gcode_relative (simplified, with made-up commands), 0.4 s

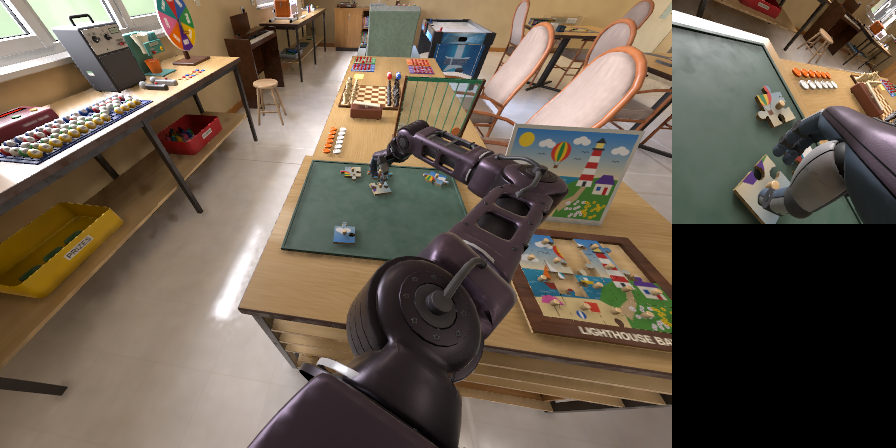R 268 -654 73, -1 0 -100, 80 -59 -1, 32, tips 12 17 105, 20 61 106, 6 62 106, -9 34 56, -18 32 50. Base. Head -60 48. Camera 88 -72 508, 34 -58 -74, -87 -50 0

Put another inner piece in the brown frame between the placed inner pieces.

G91 G1 X83.0 Y-41.8 Z-8.4 A0.3 B0.0 C-27.6 S31.8
